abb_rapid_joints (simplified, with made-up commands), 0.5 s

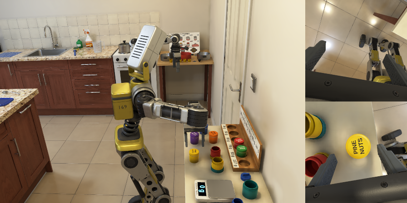R joints 98 51 -112 132 -97 95 4, 298 -239 96, -6 -34 -94, -98 20 -1, 78. L joints 0 123 19 108 127 -96 25, 333 362 351, 0 0 -100, 0 -100 0, 110. Torso joints 417. Base. Camera -52 -1447 920, 10 91 -41, 99 -14 -6
T_ROB_R: MoveAbsJ [97.8,50.6,-112.4,132.5,-96.8,94.6,3.6], v10, fine, tool0;
T_ROB_R: g_MoveTo 77.6;
T_ROB_L: MoveAbsJ [0.2,122.7,19.3,107.5,127.1,-96.1,25.3], v10, fine, tool0;
T_ROB_L: g_MoveTo 110.0;
Set_torso [417.1];
Set_base [0.0,0.0,0.0];

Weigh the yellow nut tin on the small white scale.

T_ROB_R: MoveAbsJ [97.2,50.7,-112.7,132.7,-97.0,94.3,5.1], v20, fine, tool0;
